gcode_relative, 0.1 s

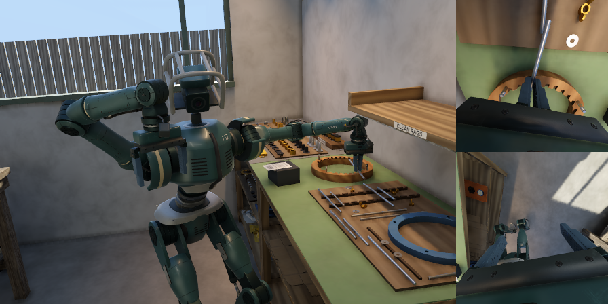R 384 -323 315, 0 0 -100, 0 -100 0, 110. L 291 640 62, -2 3 -100, -63 -78 -1, 7. Base. Camera 1202 -692 623, -78 55 -28, 59 80 -7

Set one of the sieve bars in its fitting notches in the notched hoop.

T2 G91 G1 X-13.1 Y7.7 Z4.5 A0.0 B0.0 C0.0 S0.3
